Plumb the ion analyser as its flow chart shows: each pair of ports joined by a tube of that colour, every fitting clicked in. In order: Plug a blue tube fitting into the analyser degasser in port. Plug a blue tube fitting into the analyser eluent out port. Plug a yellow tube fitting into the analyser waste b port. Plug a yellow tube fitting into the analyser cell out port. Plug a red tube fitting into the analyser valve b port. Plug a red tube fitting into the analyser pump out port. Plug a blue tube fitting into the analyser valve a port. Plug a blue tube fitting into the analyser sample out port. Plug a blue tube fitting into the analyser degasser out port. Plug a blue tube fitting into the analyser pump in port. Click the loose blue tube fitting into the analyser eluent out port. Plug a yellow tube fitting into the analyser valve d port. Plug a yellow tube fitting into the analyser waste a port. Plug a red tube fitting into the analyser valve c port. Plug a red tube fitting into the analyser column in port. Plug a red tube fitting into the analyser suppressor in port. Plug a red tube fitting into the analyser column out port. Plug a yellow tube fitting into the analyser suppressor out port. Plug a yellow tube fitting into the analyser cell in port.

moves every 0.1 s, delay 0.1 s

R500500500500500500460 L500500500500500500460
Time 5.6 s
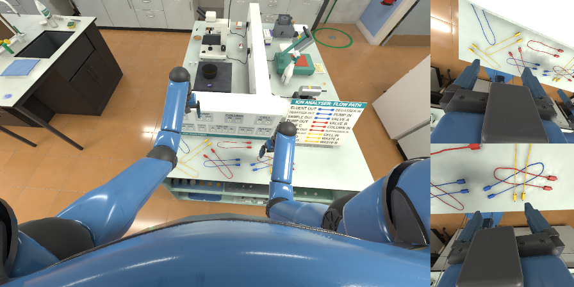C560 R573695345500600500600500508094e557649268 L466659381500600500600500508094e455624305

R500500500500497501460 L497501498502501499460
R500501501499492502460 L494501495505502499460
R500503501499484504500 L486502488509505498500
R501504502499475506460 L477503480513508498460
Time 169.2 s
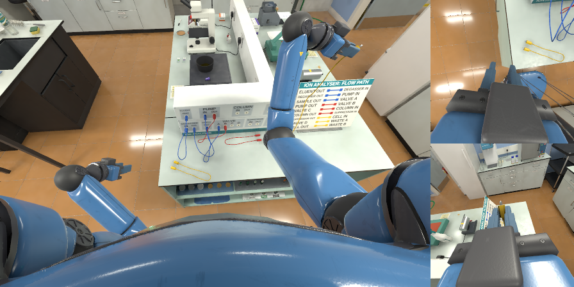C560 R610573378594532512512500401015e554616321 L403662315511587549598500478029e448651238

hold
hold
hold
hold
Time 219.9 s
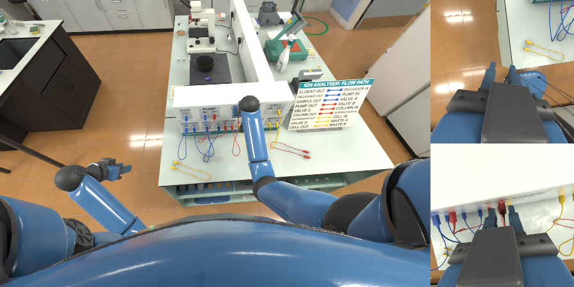C560 R530664388496586551600500507029e546643285 L403662314511587549598500478029e448651238

R532487477495516503500
R546498476493524504500
R556509477492530505500
R560516479493533504500
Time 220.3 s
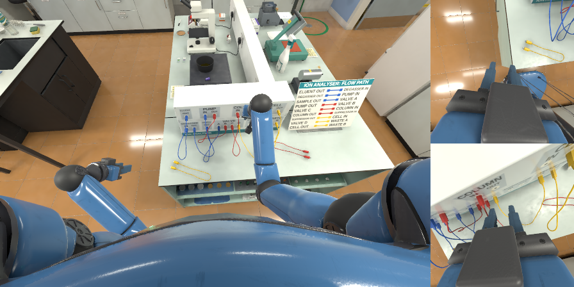C560 R546660379505590544598505479029e549645283 L403662315511587549598500478029e448651239

R560519481494534503500
R559521481494535502500
R558521481495535501500
R558522482496534499500
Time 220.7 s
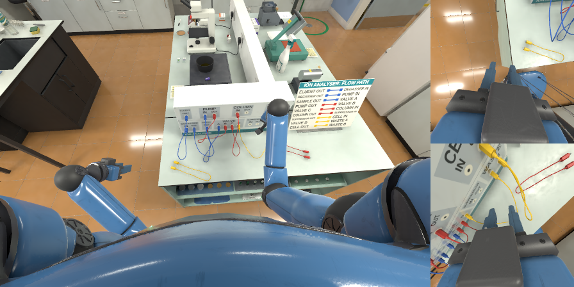C560 R572669370519594529574506433029e554646280 L403662315511587549598500478029e448651238

R558523482497534498500
R557523482498533497500
R557524483499532496500
R557525484499531494500
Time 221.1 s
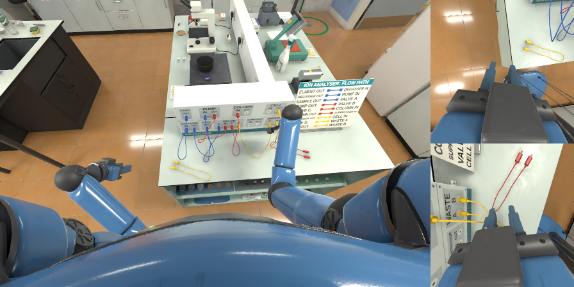C560 R597679362533594512532501405029e559646280 L403662315511587549598500478029e448651238

R555526484499529493500
R554528484499527492500
R552531484499525492500
R543532487500520492500
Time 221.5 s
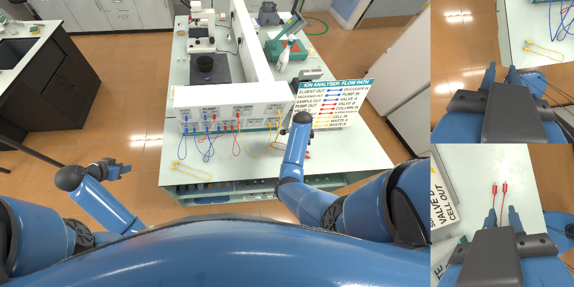C560 R621691355543590493489498401029e566643284 L403662315511587549598500478029e448651238

R533530490500515493500
R521523494500509496500
R510516498500504498500
R503508500
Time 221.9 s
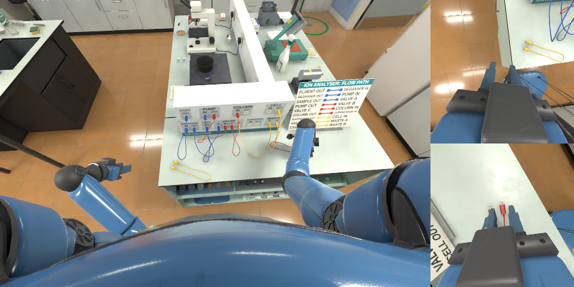C560 R634703351548586484469499405029e571640289 L403662315511587549598500478029e447651238

R500502500
hold
R500500500
R500502500500500500497
R501510500500502499500
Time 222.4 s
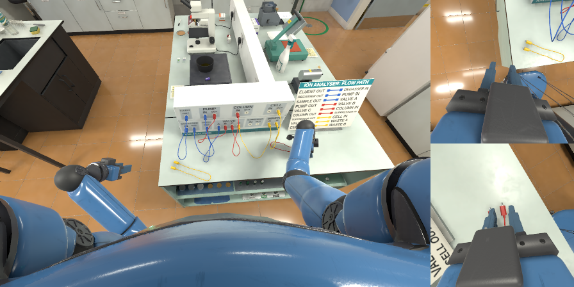C560 R634705351548586484469499405029e572639290 L403662315511587549598500478029e448651238

R501519501
R500520501501501499500
R500516500
R500510500500500500500
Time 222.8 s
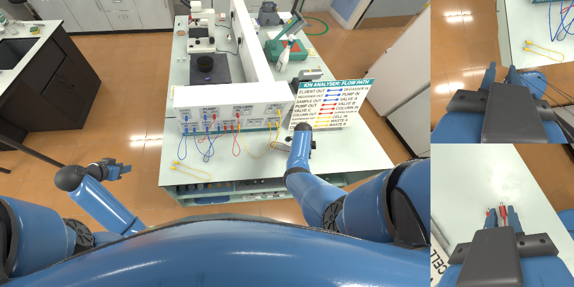C560 R634712351549585483467500406026e573637293 L403662315511587549598500478029e448651238

R500505499
hold
hold
hold
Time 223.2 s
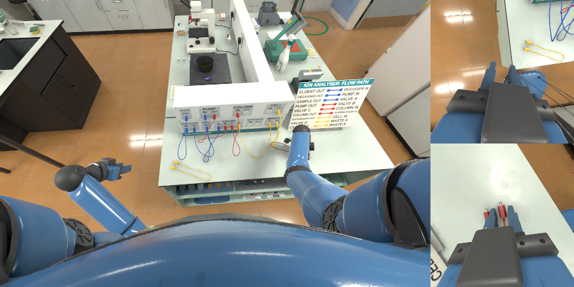C560 R634714351549585483467500406026e573637293 L403662315511587549598500478029e448651238

R500500500500500500475
hold
hold
R500499500
hold
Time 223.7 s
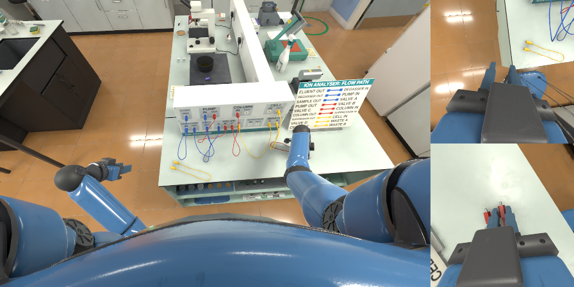C560 R634714351549585483467500406015e573637293 L403662315511587549598500478029e448651238

hold
R500497500
R500484500
R500473500
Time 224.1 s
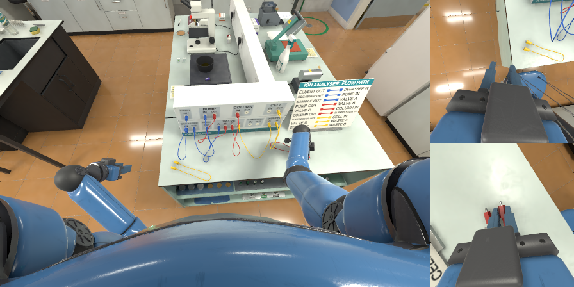C560 R634714351549585483467500406015e573637293 L403662315511587549598500478029e448651238

R500480499
R500493499
hold
hold
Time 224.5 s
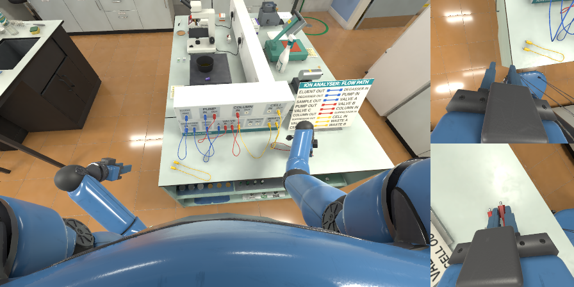C560 R635706351549586483467500406015e572639291 L403662315511587549598500478029e448651239

R492499496501500504500
R481496491501499508500
R466493484501496513500
R452490479501491518500
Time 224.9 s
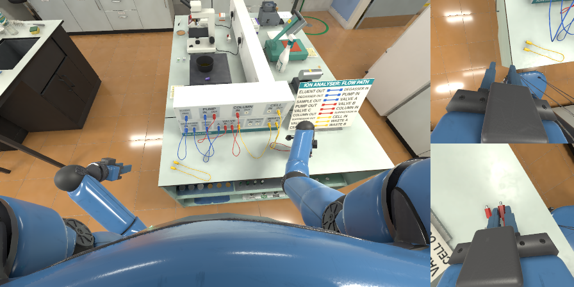C560 R628705349542589485468499405015e569643284 L403662314511587549598500478029e447651238

R443490477500484520500
R440490478498478520500
R441492481497473517500
R443495484498469514500
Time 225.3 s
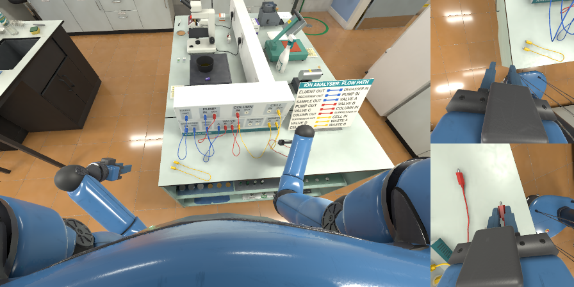C560 R607701340521597491491493401015e563648273 L403662315511587549598500478029e448651239

R446497490499466511500
R450497496501465508500
R455498504504465506500
R458499513507465505500
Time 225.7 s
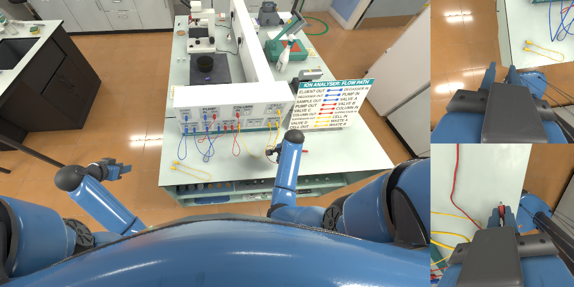C560 R581699336507600498547495412015e555651260 L403662315511587549598500478029e448651238

R463498525510465503500
R467498537513466500500
R471497547515468498500
R475496553517469496500
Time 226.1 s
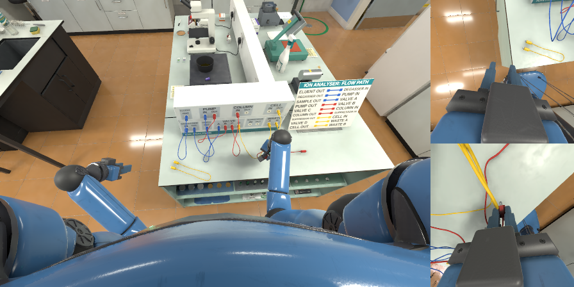C560 R567698346502599514581506442015e554651260 L403662315511587549598500478029e448651239

R478495558519470494500
R480494560519472493500
R484494557517476492500
R488495549514481493500
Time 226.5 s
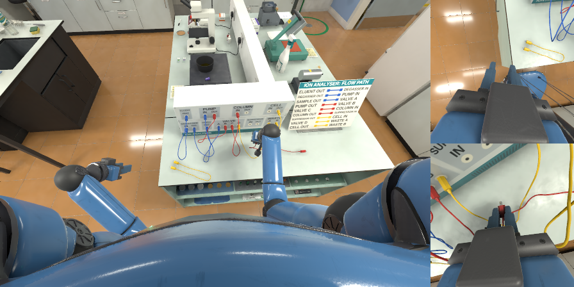C560 R557696370498592539599508486015e554649268 L403662315511587549598500478029e448651238

R492496535510488495500
R496497522506494497500
R498499510
R500499503501499500500
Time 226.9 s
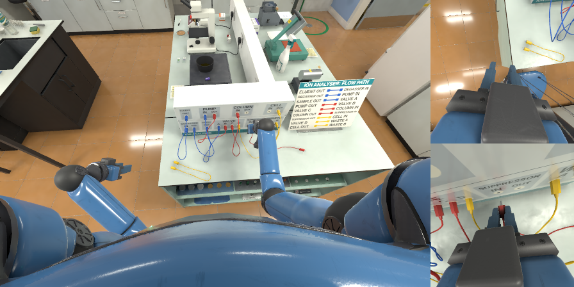C560 R553694387496585552600500507015e553647276 L403662314511587549598500478029e448651238

R500499500
hold
R500500500
R500500504
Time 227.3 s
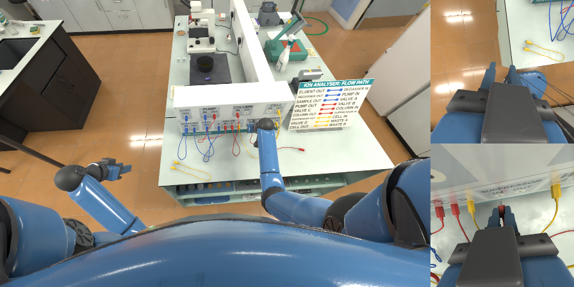C560 R553694387496585552600500508015e553647276 L403662315511587549598500478029e448651238

R499500509
R499500512
R499501512501500499500
R499501513504500500500
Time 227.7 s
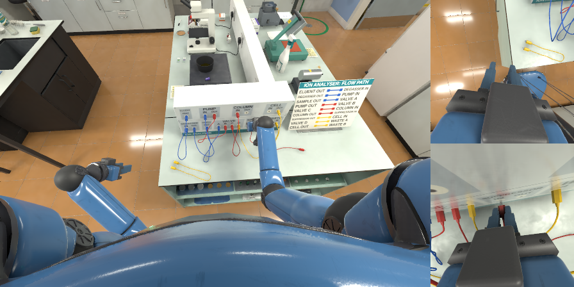C560 R553695390496585552600500508015e553646280 L403662315511587549598500478029e448651238

R499500516506500500500
R499500515504500500500
R500499512499500500500
R500499504498500500500
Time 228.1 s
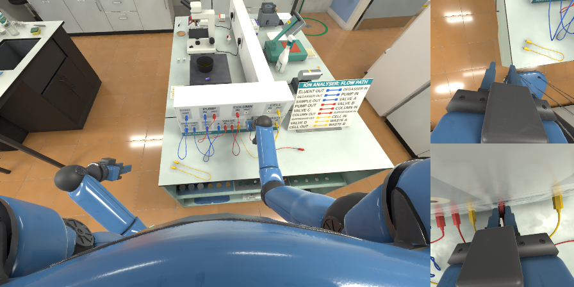C560 R552695394496584555600500508015e553645283 L403662315511586549598500478029e448651240

R500499498499500500500
R500499497
R500499497500500500500
R500499498
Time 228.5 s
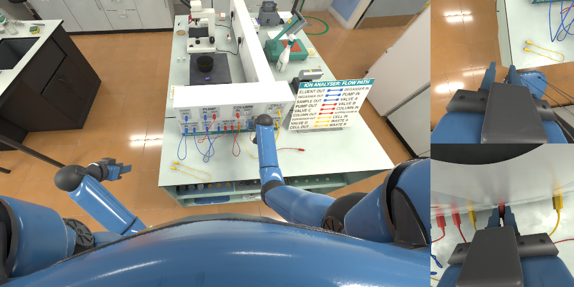C561 R552695392496585552600500508015e553645281 L403662314511587549598500478029e447651238

hold
R500499498500500500514
hold
hold
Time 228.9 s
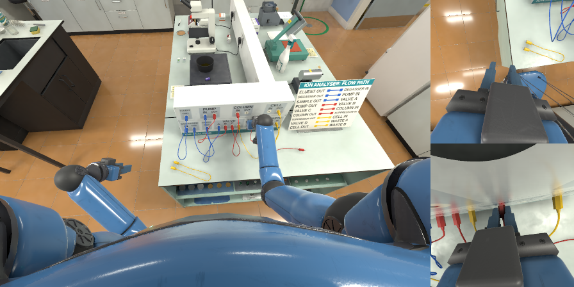C560 R552695392496585552600500508015e553645281 L403662314511587549598500478029e448651238

hold
R500498498
R500493492
R502487484
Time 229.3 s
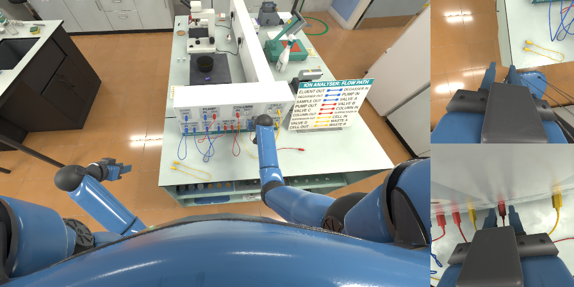C560 R552694391496585552600500508029e553646280 L403662315511587549598500478029e448651239

R513479479500506500500
R525473476500512500500
R538470476501519501500
R549469477502526502500
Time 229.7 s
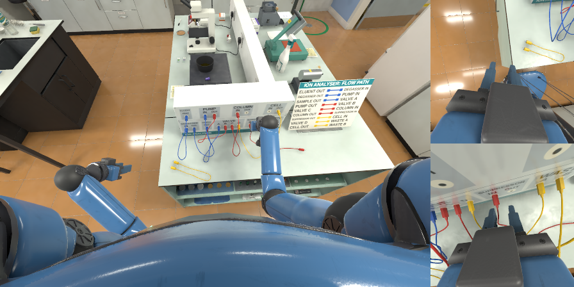C560 R558686383501585552600500499029e554648273 L403662315511587549598500478029e448651238

R556472479502532504500
R558477481502535506500
R556488484501536507500
R554498487500536507500
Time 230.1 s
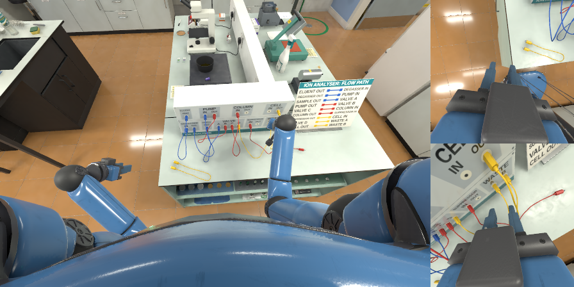C560 R581674374519584551589507456029e556649269 L403662315511587549598500478029e448651239

R552509489498536508500
R550518490497536508500
R548525491496536506500
R545529491496536505500
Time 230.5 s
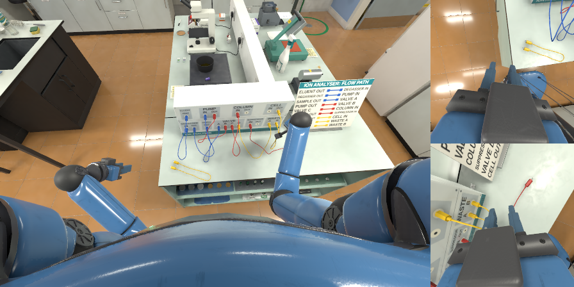C560 R606678368533589532546514412029e563646278 L403662315511587549598500478029e448651238

R544533491495536503500
R541537492494535500500
R533537494493529497500
R522534496493521494500
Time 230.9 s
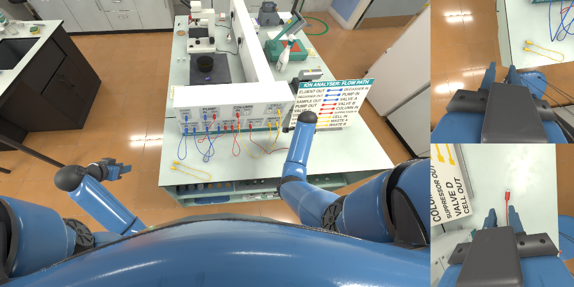C560 R623692365539592508499508400029e569642287 L403662315511587549598500478029e448651238

R512526498494511494500
R504517499496502496500
R500508499498499498500
hold
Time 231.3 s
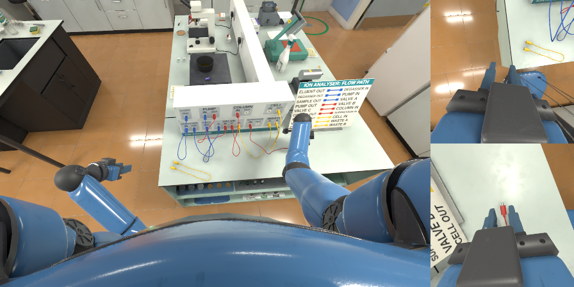C560 R629704363546588491480500402029e572635296 L403662314511587549598500478029e448651238

hold
hold
R500512501500499501500
R500522502500498501500
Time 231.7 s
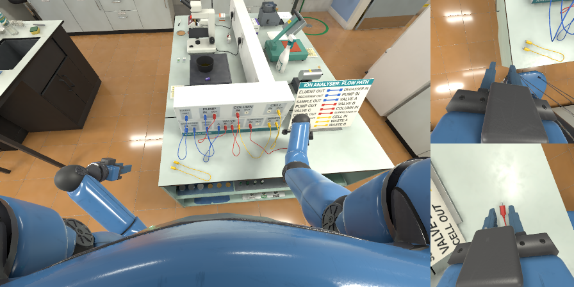C560 R629704363546588491481500402029e572636297 L403662315511587549598500478029e448651239

R500522501
R500516501
R500510500
R499505500
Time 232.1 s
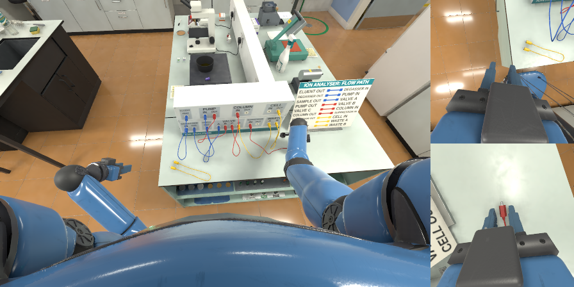C560 R629713364546588491482499402029e574633300 L403662315511587549598500478029e447651238

hold
R500500500
R500500500500500500472
hold
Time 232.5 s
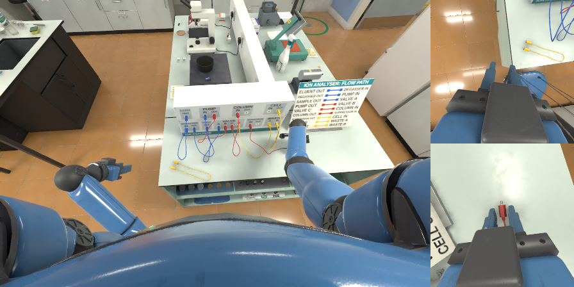C560 R629714364546588491482500402029e574632300 L403662315511587549598500478029e448651238

R500499500
hold
hold
hold
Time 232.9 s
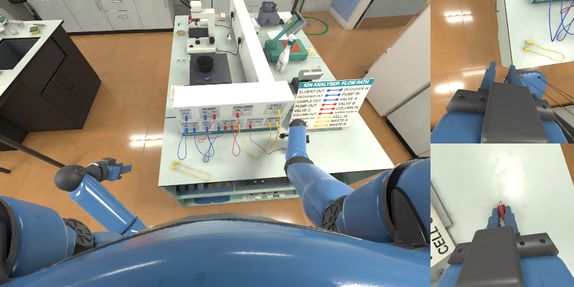C560 R629714364546588491482500402015e574633300 L403662315511587549598500478029e448651238

R500497500
R500484500
R500473500
R500480499
hold
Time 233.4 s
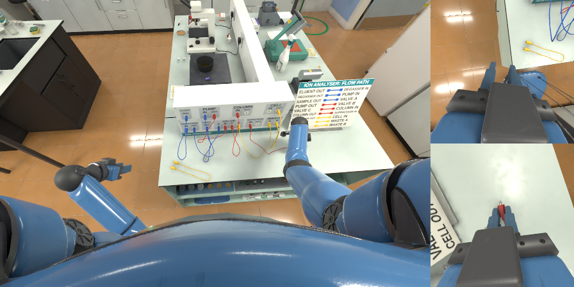C560 R629708364546589492482500402015e573635297 L403662315511587549598500478029e447651238

hold
hold
hold
hold
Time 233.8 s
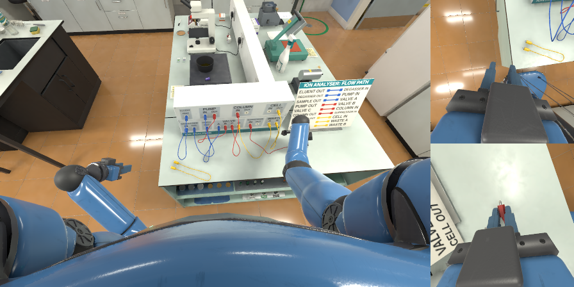C560 R629706364546588491482500402015e573635297 L403662315511587549598500478029e448651238

R500497495501498500500
R499495489501495500500
R496491478500489499500
R492486469500484498500
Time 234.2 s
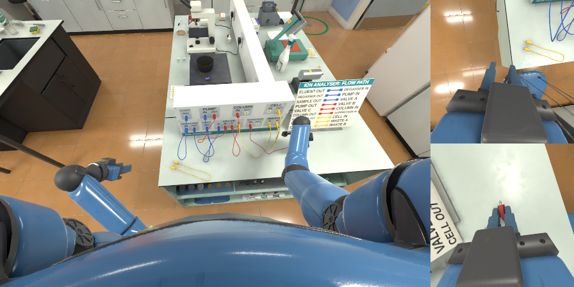C560 R629705361546589494486500401015e571638293 L403662314511587549598500478029e448651238

R482481463500481499500
R471477463499480501500
R459477469498484504500
R450479475497488507500
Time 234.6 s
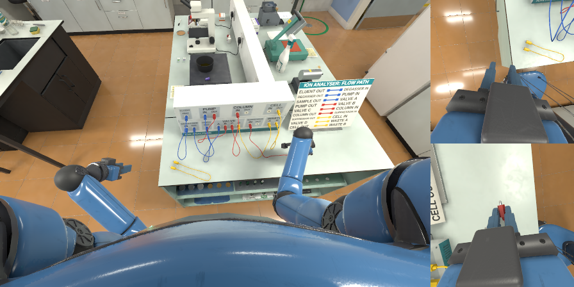C560 R621697347546588507514501401015e562648270 L403662315511587549598500478029e447651239

R445481480496489509500
R443482483496488510500
R441481488496484510500
R441480494497479509500
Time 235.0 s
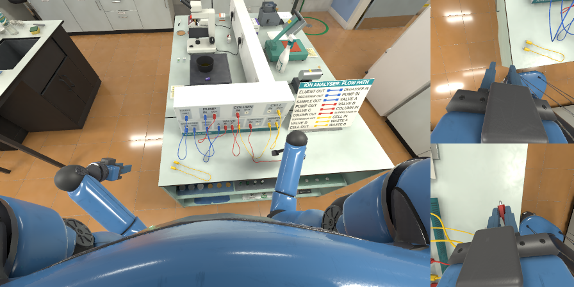C560 R598688337534593511532499405015e555651257 L403662315511587549598500478029e448651238

R446481508498473507500
R452482523500468505500
R456483535503465503500
R459484541505465501500
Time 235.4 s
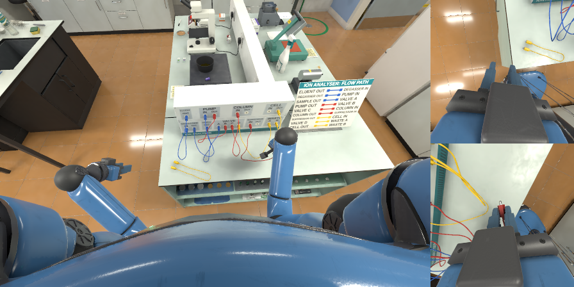C560 R575680341519596519566501425015e553651256 L403662315511587549598500478029e448651239

R460485546507465499500
R461484549508466498500
R463484551509468497500
R465485552509471496500
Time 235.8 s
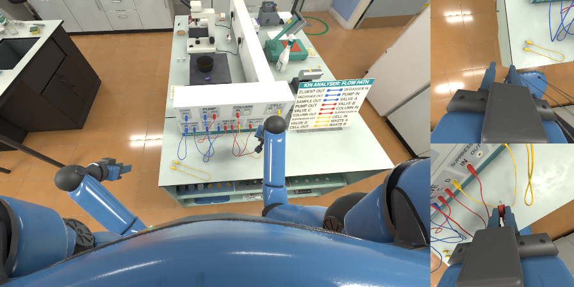C560 R555672362505593536596505474015e552649269 L403662315511587549598500478029e448651238

R471488550508477496500
R478491544507483497500
R486494532505490498500
R493496520502495499500
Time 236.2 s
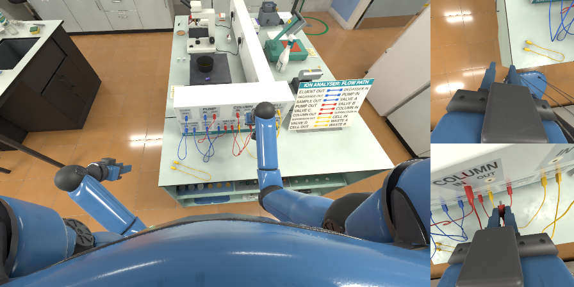C560 R545668380498589545600501503015e551646280 L403662315511587549598500478029e448651238

R497498510501498500500
hold
hold
hold
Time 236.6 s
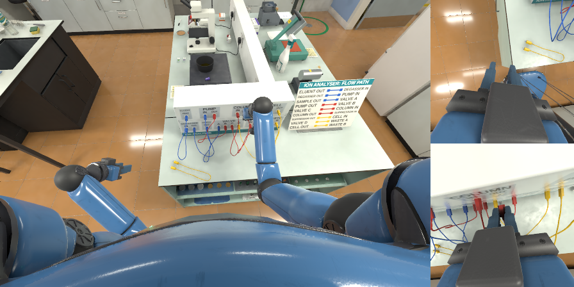C560 R543667386497588547600500508015e550644284 L403662315511587549598500478029e448651238

R500500505
R499500511
R499500513501500500500
R499500513502500501500
